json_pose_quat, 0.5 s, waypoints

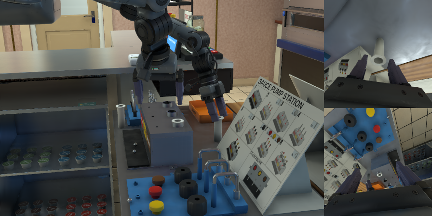R 361 -341 280, 11 35 -93, -95 30 0, 94. L 634 -3 96, 24 -24 -94, 71 70 0, 55. Base. Camera 217 -1286 561, 15 94 -31, 99 -16 -2
{"right": {"position": [0.361, -0.341, 0.280], "rotation": [0.150, -0.582, 0.792, 0.108], "gripper": 0.094}, "left": {"position": [0.634, -0.003, 0.096], "rotation": [0.161, 0.381, 0.908, -0.066], "gripper": 0.055}, "base": [0.000, 0.000, 0.000]}

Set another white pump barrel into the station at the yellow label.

{"left": {"position": [0.633, -0.003, 0.096], "gripper": 0.033}}
